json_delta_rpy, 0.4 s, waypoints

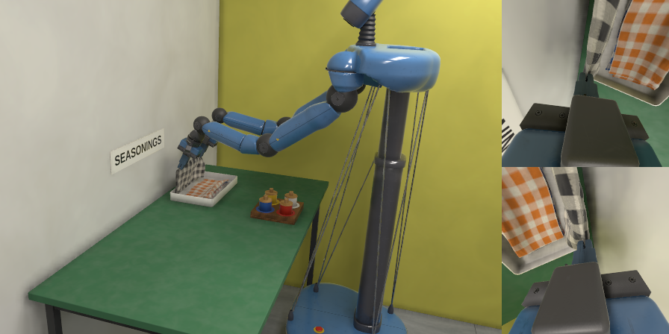R 770 -89 954, 43 0 -90, 90 0 43, 3. L 772 120 954, 44 0 -90, -90 0 -44, 2. Base. Camera -93 1920 1614, 27 -91 -31, -95 -30 4

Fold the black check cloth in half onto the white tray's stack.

{"right": {"position": {"x": -21.1, "y": -0.8, "z": -18.3}, "rotation": {"roll": 0.0, "pitch": -0.1, "yaw": 0.0}, "grip": 0.04}, "left": {"position": {"x": -20.7, "y": -0.5, "z": -17.6}, "rotation": {"roll": 0.0, "pitch": -0.1, "yaw": 0.0}, "grip": 0.00}, "base": {"forward": 0.0, "left": 0.1, "turn_left": 0.0}}
